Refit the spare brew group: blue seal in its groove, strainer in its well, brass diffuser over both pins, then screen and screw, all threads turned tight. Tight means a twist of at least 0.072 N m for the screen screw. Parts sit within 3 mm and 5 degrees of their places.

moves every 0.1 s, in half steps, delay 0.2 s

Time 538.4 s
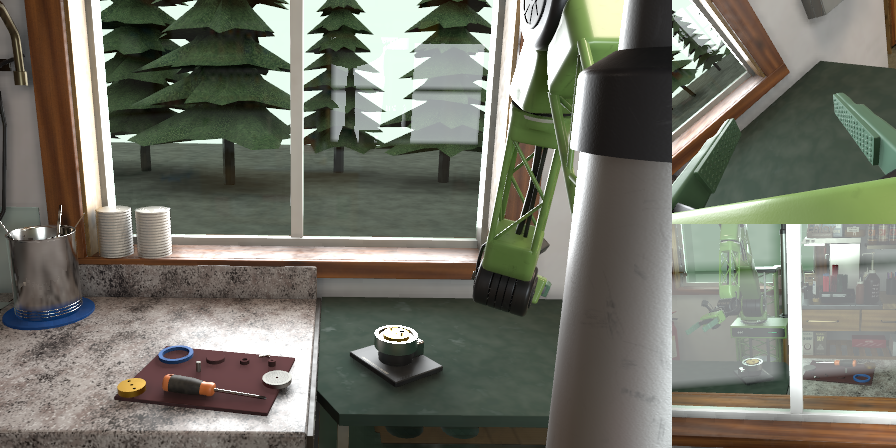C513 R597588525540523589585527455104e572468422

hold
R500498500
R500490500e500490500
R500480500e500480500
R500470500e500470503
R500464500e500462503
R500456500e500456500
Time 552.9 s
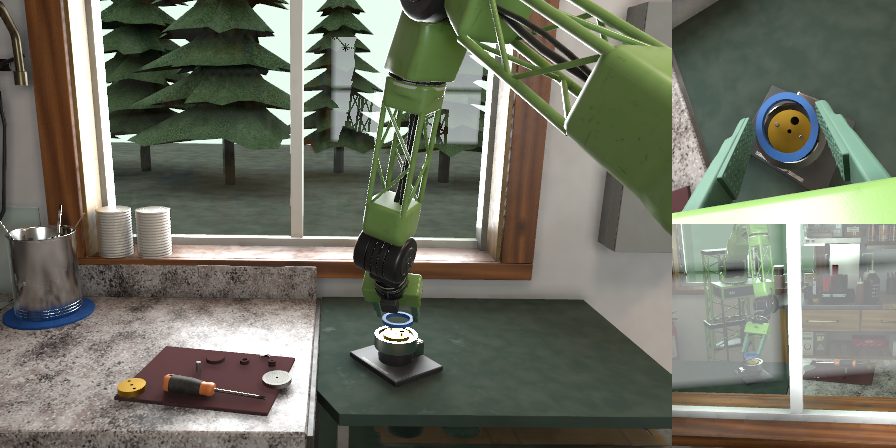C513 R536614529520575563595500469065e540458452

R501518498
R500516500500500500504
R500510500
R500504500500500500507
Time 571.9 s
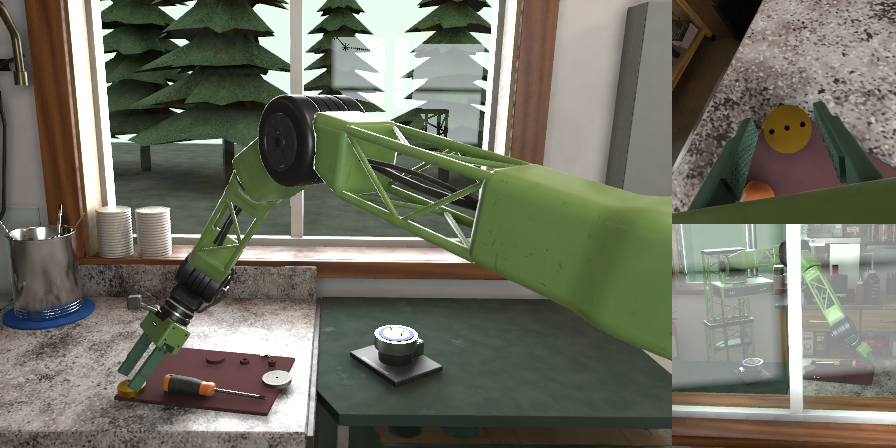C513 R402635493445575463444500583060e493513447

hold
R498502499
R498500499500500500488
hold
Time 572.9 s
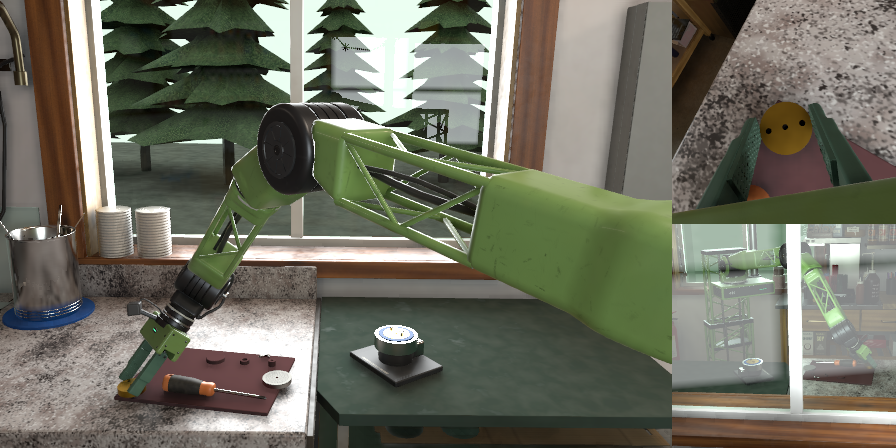C513 R402637492445575463444500583051e493516447

R507458500500496500500
R519446501500488500500
R541448505500474500500
R565456506500460500500
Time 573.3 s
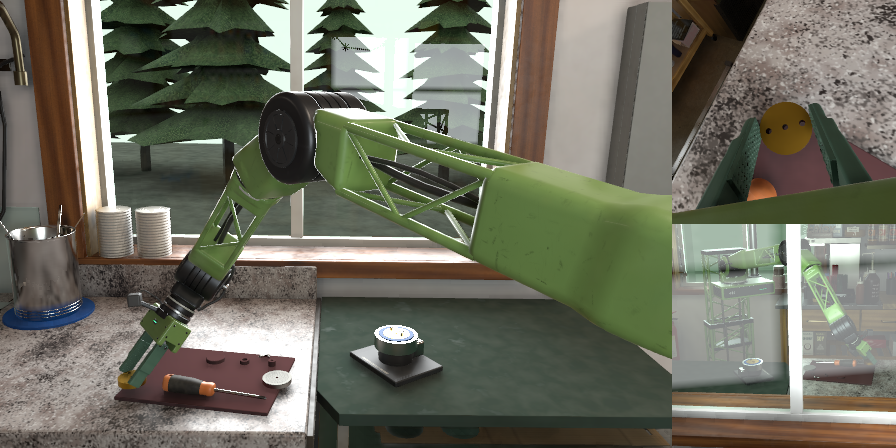C513 R403631492446575462442500582051e493512447

R583474509500448500500
R592484510498442499500
R595490510497438500500
R598490512497438500500
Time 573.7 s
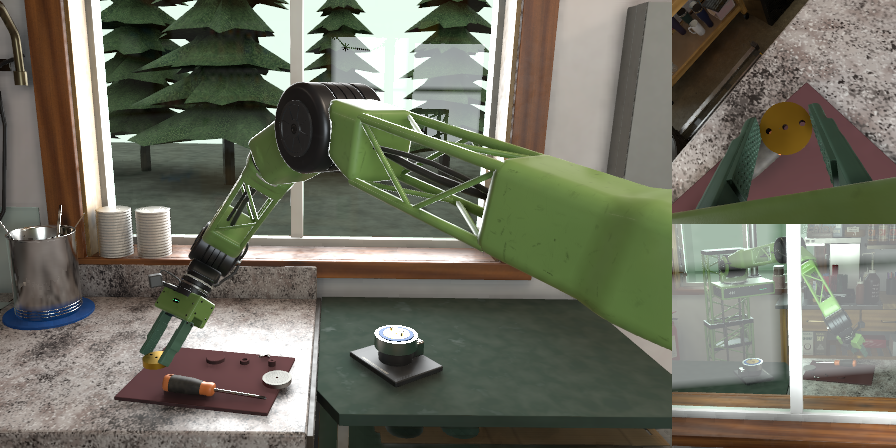C513 R417623494460576448420499560051e499509450

R599490513500438500500
R598490515500438500500
R598490515498438499500
R599490518500440497500
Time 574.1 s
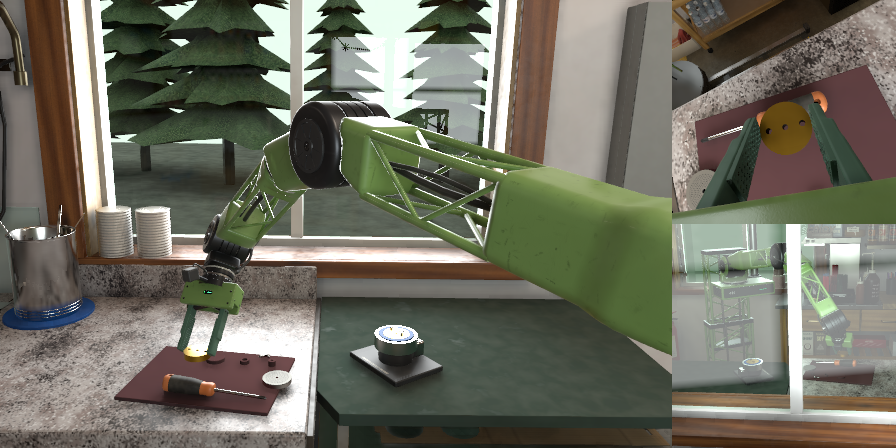C513 R437621497486575436402499520051e503515455

R599488520501440498500
R599488520500438500500
R599490520498438499500
R598490522500438497500
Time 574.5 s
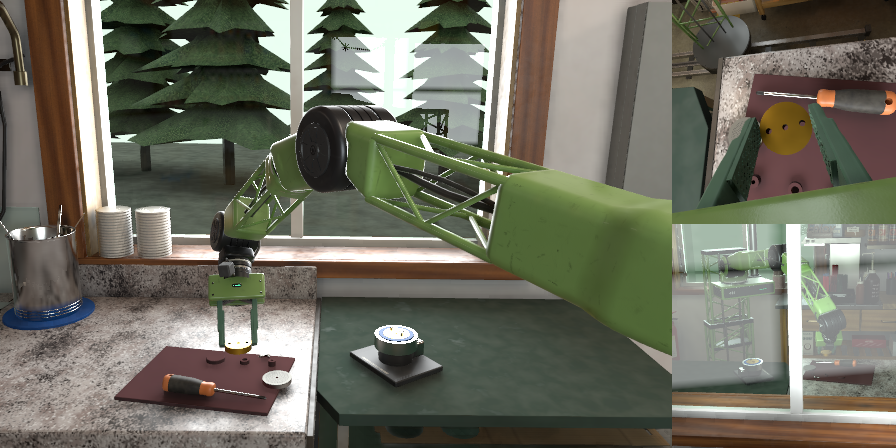C513 R458619501514576436403499477051e505517457

R597488524501438498500
R594488527501438498500
R594486527501438498500
R593488529500438500500
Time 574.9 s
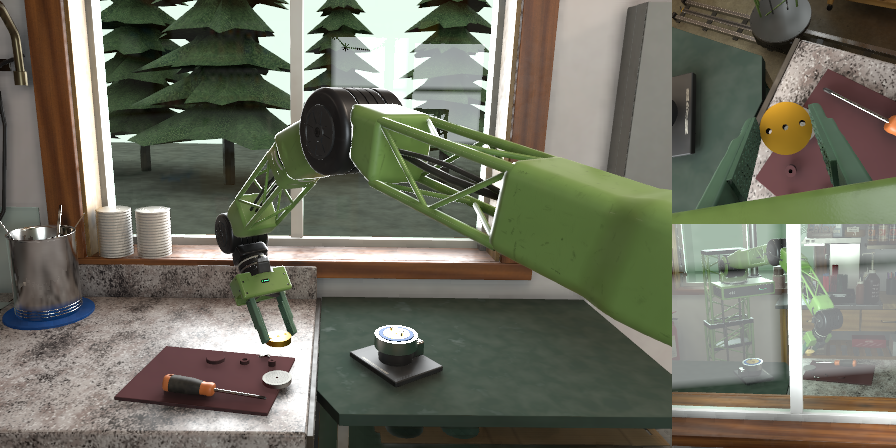C513 R478617506541576449422499437051e507510457

R592488530500438500500
R592488530501438498500
R591488532501438498500
R589486531500438500500
